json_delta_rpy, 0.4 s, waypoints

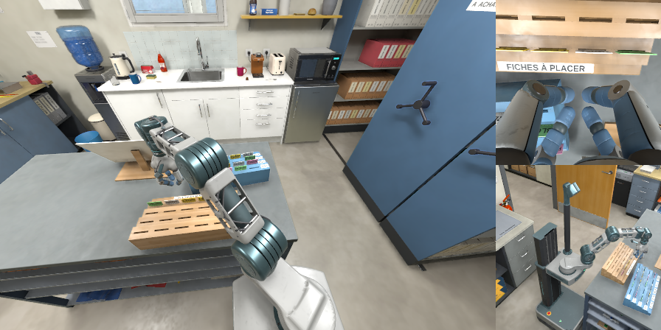R 531 432 140, 1 0 -100, 66 75 0, 22, tips 0 -20 158, 20 0 157, 0 20 157, -20 0 157. Base. Camera 22 156 703, 71 -6 -70, -9 -100 0

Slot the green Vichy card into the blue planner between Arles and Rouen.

{"arm": {"position": {"x": -64.7, "y": 90.9, "z": -29.4}, "rotation": {"roll": 0.0, "pitch": 0.2, "yaw": -1.5}, "thumb": {"thumb_x": 0.0, "thumb_y": 0.1, "thumb_z": 0.0}, "index": {"index_x": -0.1, "index_y": 0.0, "index_z": 0.0}, "middle": {"middle_x": 0.0, "middle_y": -0.2, "middle_z": 0.1}, "ring": {"ring_x": 0.1, "ring_y": 0.0, "ring_z": 0.0}}}
